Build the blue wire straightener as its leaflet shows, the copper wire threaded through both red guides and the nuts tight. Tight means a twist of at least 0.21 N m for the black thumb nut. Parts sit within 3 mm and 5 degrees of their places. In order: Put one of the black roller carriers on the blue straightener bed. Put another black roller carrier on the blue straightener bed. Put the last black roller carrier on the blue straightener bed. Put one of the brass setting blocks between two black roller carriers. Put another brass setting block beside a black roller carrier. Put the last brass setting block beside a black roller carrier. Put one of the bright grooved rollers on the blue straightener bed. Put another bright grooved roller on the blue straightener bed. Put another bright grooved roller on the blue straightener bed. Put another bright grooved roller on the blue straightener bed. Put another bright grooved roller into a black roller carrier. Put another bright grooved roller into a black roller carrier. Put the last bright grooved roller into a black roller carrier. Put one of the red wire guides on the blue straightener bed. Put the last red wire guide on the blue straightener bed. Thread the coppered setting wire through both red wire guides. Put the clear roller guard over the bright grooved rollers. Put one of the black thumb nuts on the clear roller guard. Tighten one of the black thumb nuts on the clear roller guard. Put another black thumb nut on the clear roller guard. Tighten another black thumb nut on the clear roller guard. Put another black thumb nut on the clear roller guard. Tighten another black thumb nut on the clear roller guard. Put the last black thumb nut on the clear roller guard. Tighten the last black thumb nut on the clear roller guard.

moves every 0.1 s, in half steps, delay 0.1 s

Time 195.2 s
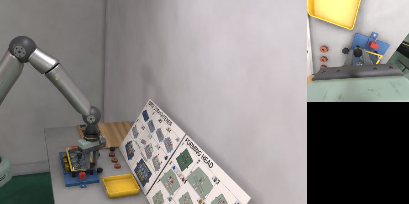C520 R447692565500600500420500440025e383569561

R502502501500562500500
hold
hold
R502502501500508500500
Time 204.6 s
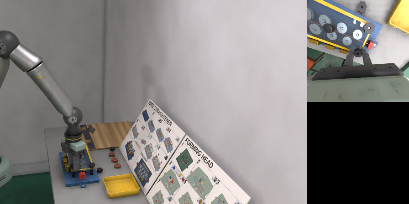C520 R429691559500600500565500424026e372563549

R500502500500614500500
R500502500500612500500
R500502500500612500500
R502502501500612500500
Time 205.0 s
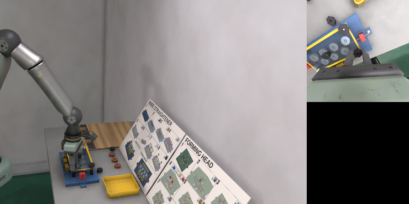C520 R429691559500600500484500401026e372563554

R502502501500612500500
R502502501500612500500e500502515
R502502501500612500500
R502502501500612500500
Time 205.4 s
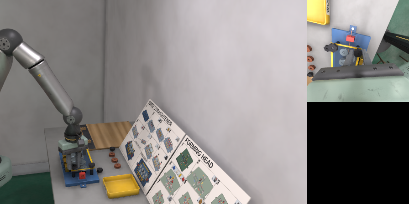C520 R429691559500600500414500448026e372563559

R502502501500612500500
R502502501500612500500
R502502501500610500500
R500502500500610500500
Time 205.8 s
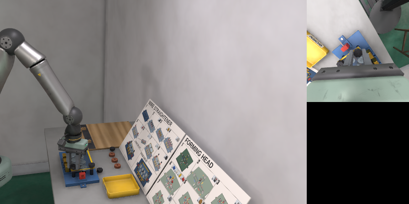C520 R429691559500600500405500531026e372563564

R500502500500612500500
R500502500500612500500e502504520
R501502498500604500500
R501502498500564500500
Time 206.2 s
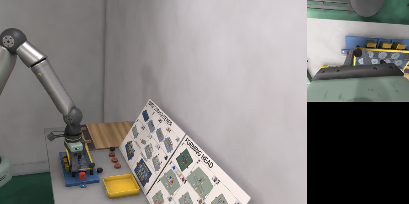C520 R429691559500600500461500592026e372564569

R501502498500522500500
hold
hold
R500500500500500500500
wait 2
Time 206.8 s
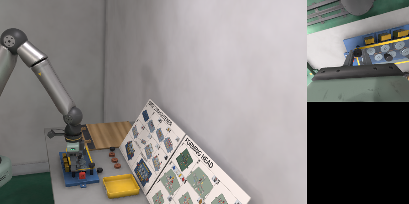C520 R429691559500600500480500598026e371564571

hold
R500500500500498500514
R500500500500500500508
R500500500500500500500
hold
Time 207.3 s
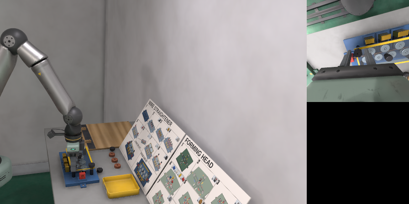C520 R429691559500600500480500598040e372564571

hold
hold
hold
hold
R500500500500482500500
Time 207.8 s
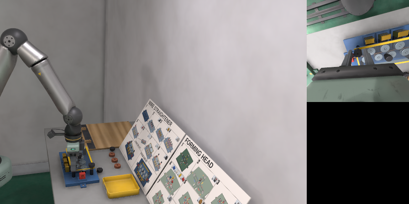C520 R429691559500600500480500598034e372564571

R501502498500440500500
R501502498500408500500
R502500501500396500500
R502498501500394500500
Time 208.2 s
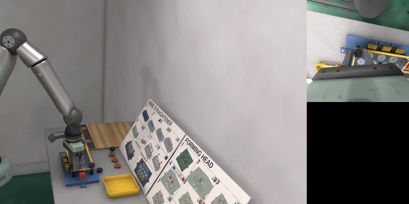C520 R430691559500600500434500575034e372564569

R500500500500394500500
R500500500500394500500
R500500500500396500500e501498472
R500500500502396501500
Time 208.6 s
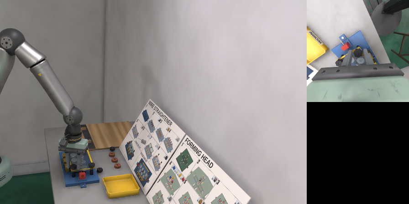C520 R430691559500600499401501513034e372563564

R500500500502394501500
R500500500500394500500
R500500500500394500500
R500500500500394500500
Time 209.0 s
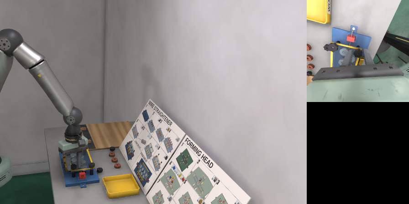C520 R430691559500600500429500429034e372563559

R500500500500396500500
R500500500500396500500
R500500500500394500500e501502472
R500500500500394500500
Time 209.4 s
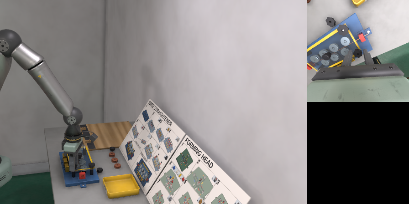C520 R430691559500600500493500400034e372563555

R498500499500394500500
R499500502500394500500
R500500500500394500500
R500500500500394500500
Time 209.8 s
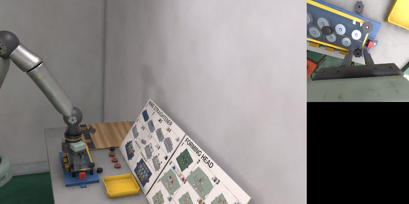C520 R430691559500600500575500434034e372563549

R498500499500396500500
R500500500500396500500e504504469
R500500500500394500500
R501500498500394500500
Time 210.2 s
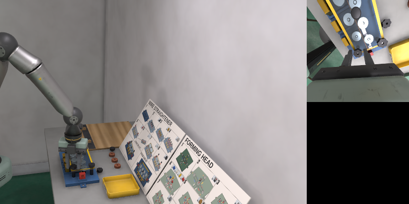C520 R430691559500600500599500510034e373564544

R500500500500394500500
R500500500500396500500
R500500500500396500500
R500500500500412500478
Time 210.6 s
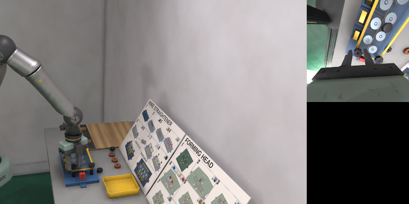C520 R429691559500600500561500580034e373565538

R501500498500454500500e500508478
hold
R500502500500498500500
R500502500500508500495
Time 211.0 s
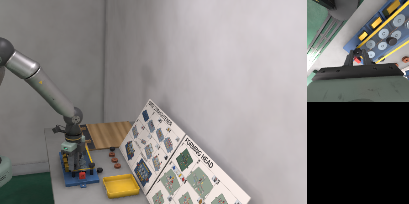C520 R430691559500600500533500594025e373567533

R500502500500532500500
R500502500500558500500
R500502500500586500500
R500502500500606500500
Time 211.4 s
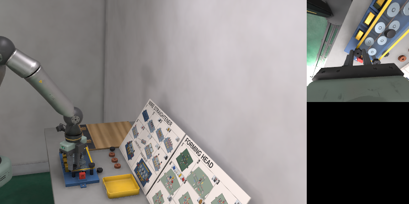C520 R430691559500600500561500579025e373566536

R500502500500610500500
R500502500500610500500
R500502500500610500500
R500502500500610500500
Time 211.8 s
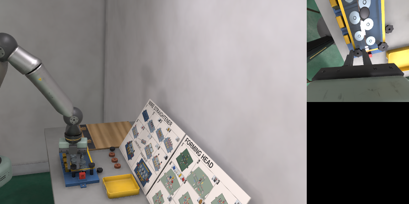C520 R429691559500600500600500507025e373564543

R501502503500610500500e500498520
R502502501500612500500
R502502501500612500500
R502502501500610500500
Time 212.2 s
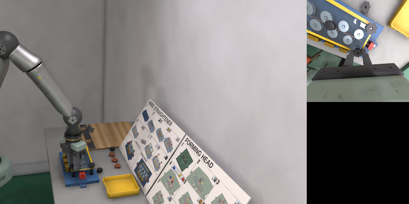C520 R429691559500600500578500438025e372563548

R502502501500610500500
R502502501500610500500
R502502501500610500500
R503502499500610500500
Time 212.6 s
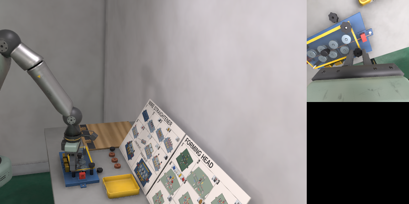C520 R429691559500600501494501400025e372563554

R503502499500610500500e504500517
R503502499500610500500
R503502499499610502500
R503502499499610502500
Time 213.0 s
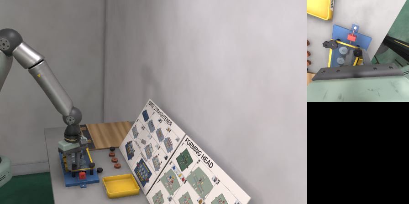C520 R429691559501600500421501438025e372562558

R503502499500612500500
R501502498500612500500
R501502498500610500500e501504518
R501502498499610502500
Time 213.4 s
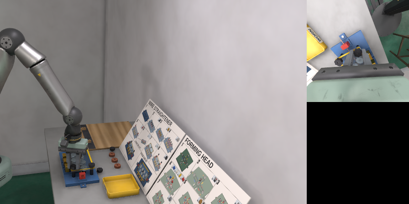C520 R429691559501600500402500519025e372563564

R501502498499610502500
R501502498499610502500
R501502498499610502500
R499502497500594500500
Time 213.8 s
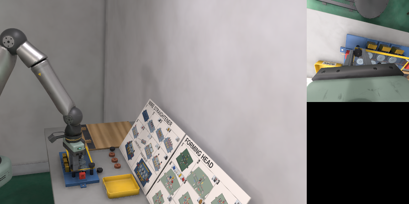C520 R430691559500600500449500586025e372564569

R499502497500550500500e501502507
hold
hold
R500500500500500500500
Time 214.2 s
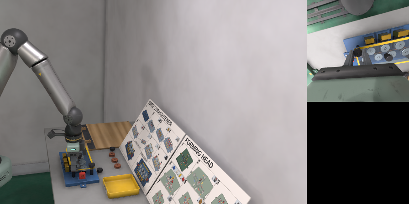C520 R430691559500600500479500598025e372564571

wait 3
R500500500500500500515
R500500500500500500509
R500500500500498500500
R500500500500468500500
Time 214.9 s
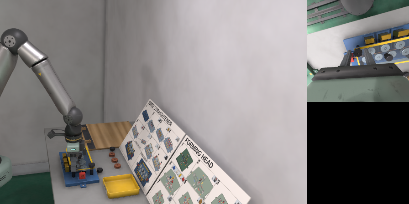C520 R430691559500600500480500598034e372564572

R500502500500424500500
R501502498500398500500
R501500498500392500500
R500498500500390500500
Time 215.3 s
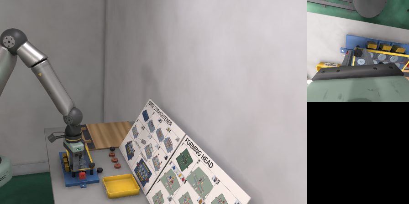C520 R430692559500600500436500577034e372564569

R500500500500390500500
R500500500500390500500
R500500500500390500500e500498470
R500500500500390500500
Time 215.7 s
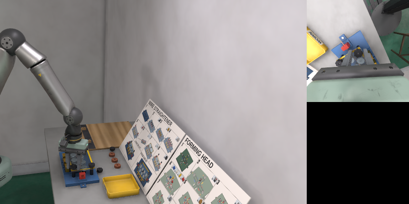C520 R430692559500600500400500502034e372563564

R500500500500390500500
R499500502500390500500
R500500500502390501500
R500500500502390501500
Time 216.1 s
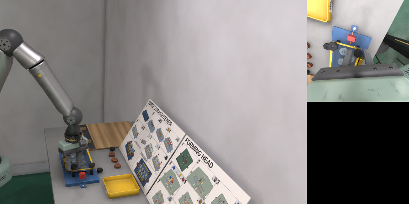C520 R430692559501600500433500426034e372563558

R500500500500390500500
R500500500500390500500
R500500500500390500500e503502473
R500500500500390500500
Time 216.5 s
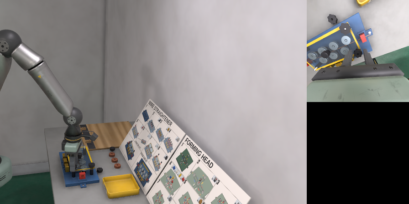C520 R430691559500600500512500401034e372563554

R498500499500390500500
R500500500500390500500
R498500499500392500500
R500500500500390500500
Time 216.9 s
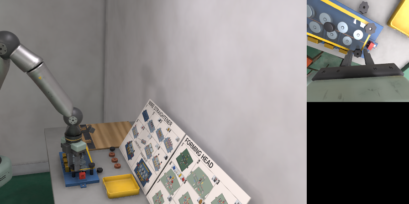C520 R430691559500600500582500443034e373563548

R500500500500390500500e502506468
R500500500500390500500
R500500500500390500500
R500500500500390500500
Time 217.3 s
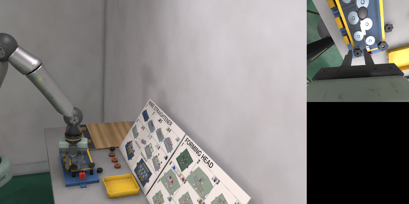C520 R430691559500600500597500525034e373564542

R501500498500392500478
R500502500502420501500
R500502500502466501500
R500502500500494500500
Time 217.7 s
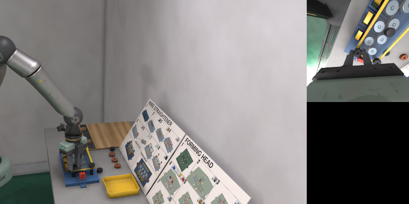C520 R430691559499600500553500585025e373566536

R500502500500500500495
R500502500500516500500
R500502500500538500500
R500502500500564500500e498496514
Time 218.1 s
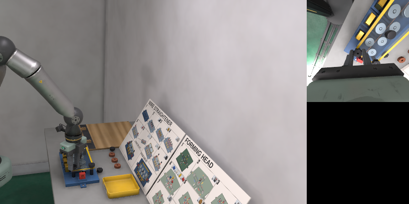C520 R430691559499600500554500584025e373566536

R500502500498590499500
R500502500498606499500
R500502500500608500500
R500502500500608500500
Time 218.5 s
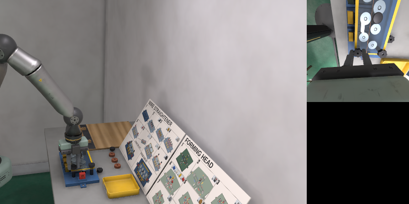C520 R429691559500600500593500537025e373565541

R500502500500610500500
R502502501500608500500
R502502501500608500500e500498520
R502502501500608500500
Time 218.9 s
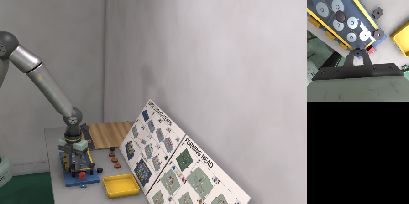C520 R429691559500600501590500457025e372563548

R502502501500608500500
R502502501500608500500
R502502501500608500500
R502502501500608500500
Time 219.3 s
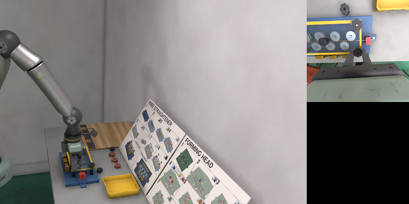C520 R429691559500600501530500404025e372563552

R503502499499606502500
R503502499499606502500e504500517
R503502499500608500500
R503502499498608499500
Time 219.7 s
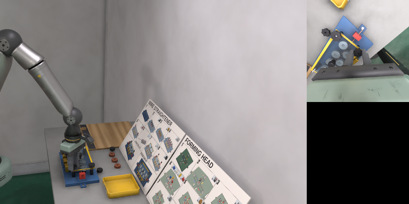C520 R429691559500600501451501413025e372563557

R503502499498608499500
R503502499500608500500
R503502499500608500500
R501502498500608500500e503502519
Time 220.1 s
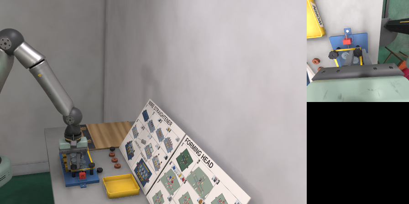C520 R429692559500600500403500477025e372563562

R501502498500608500500
R501502498499606502500
R501502498499606502500
R501502498500608500500
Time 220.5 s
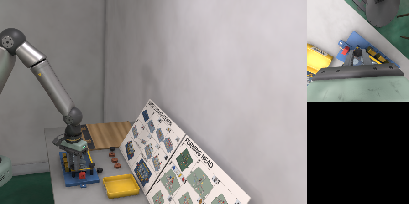C520 R430692559500600500417500556025e372563567

R501502498500608500500e500506522
R501502498500578500500
R501502498500534500500
hold
